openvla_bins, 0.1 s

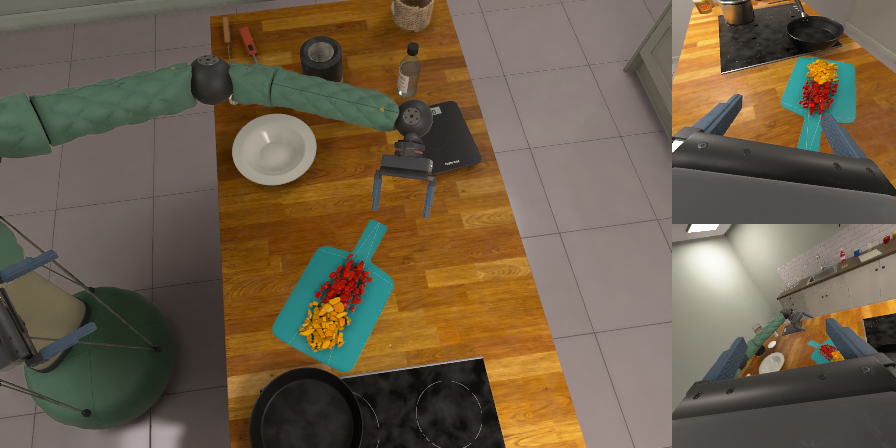R -388 99 752, 83 -47 30, 52 85 -12, 110. L 149 -34 1208, -13 99 7, -93 -15 35, 110. Camera 1240, -2 -42 -91

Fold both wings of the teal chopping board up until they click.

128 128 128 128 128 128 255 127 123 134 138 127 134 255
